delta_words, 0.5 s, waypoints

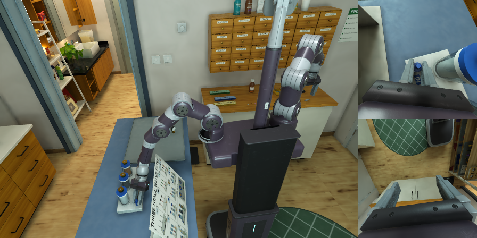R 724 686 1130, 0 100 0, -99 0 -11, 94. L -301 1058 683, -22 77 -60, -94 0 34, 22. Base. Camera 1111, -4 59 81, 100 6 0

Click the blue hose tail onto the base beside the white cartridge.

R left 2 up 1 tipaway 0 L down 9 tipaway 1 close 22 B500500500
